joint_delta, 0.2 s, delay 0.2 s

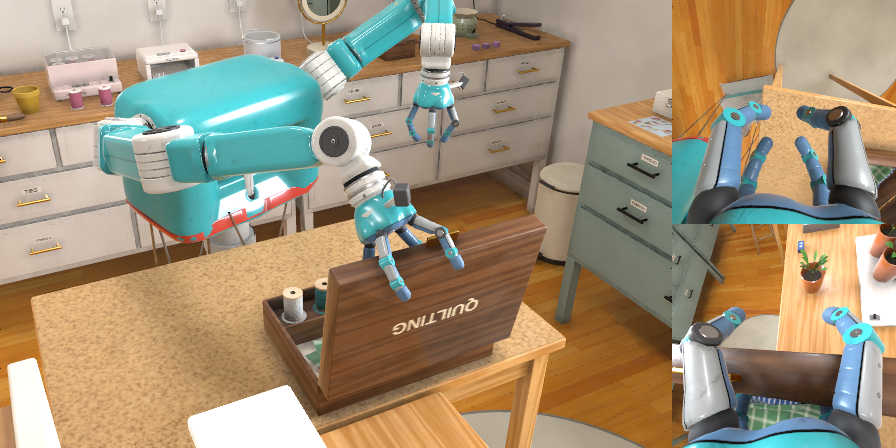R joints 105 42 -76 49 -103 66 8, 752 -243 264, 69 -4 -72, -66 -44 -61, 105, tips 0 -59 123, 60 0 123, 0 59 123, -59 0 123. L joints 134 86 -110 122 -59 83 88, 364 300 194, 0 0 -100, 82 58 0, 42, tips 0 27 123, 28 0 124, 0 -28 123, -28 0 124. Torso joints 339. Base. Camera 1206 -868 794, -60 62 -50, 72 70 0

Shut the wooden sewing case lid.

R502509499522497505514499t500500500i500500499m500500500r500500500 L500500500500500500500499t500499500i501500500m500500500r499500500 B500500500
